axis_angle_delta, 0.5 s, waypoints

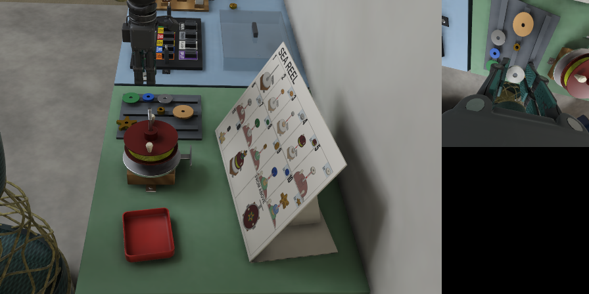R 514 260 146, 0 -1 -100, 29 -96 1, 32. Camera 926 -758 881, -15 73 -67, 97 25 6

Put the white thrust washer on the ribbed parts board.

position: -0.3 0.6 -9.8; rotation: 1.00 0.05 0.01 0.4; gripper: 2.3
